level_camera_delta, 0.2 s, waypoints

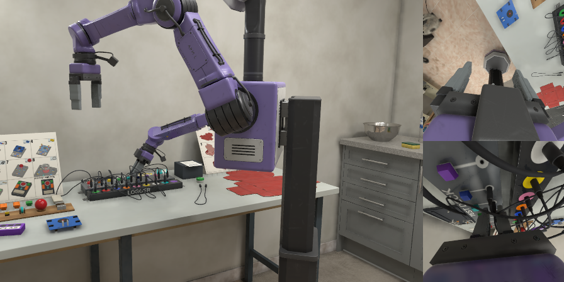R -363 435 1699, -49 84 -25, 49 3 -87, 19. L -381 74 1135, 0 100 0, 26 0 97, 94. Base. Camera 503, 0 16 99, 100 -1 0

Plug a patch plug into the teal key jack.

R500501500500500500500 L500500500 B500500500
